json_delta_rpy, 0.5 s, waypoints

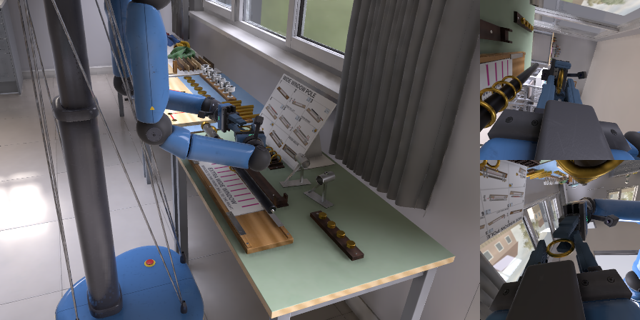R 410 -63 213, 21 98 0, -98 21 0, 50. L 407 -41 213, 20 -98 0, 0 0 100, 22. Base. Camera -132 -1263 781, 36 81 -46, 92 -38 4

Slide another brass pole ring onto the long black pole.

{"right": {"position": {"x": 24.2, "y": -133.5, "z": -5.4}, "rotation": {"roll": -18.4, "pitch": -2.9, "yaw": -2.5}, "grip": 0.47}, "left": {"position": {"x": 42.1, "y": 46.8, "z": -33.5}, "rotation": {"roll": 25.9, "pitch": -0.5, "yaw": -0.2}}, "base": {"forward": 0.0, "left": 0.1, "turn_left": 0.0}}
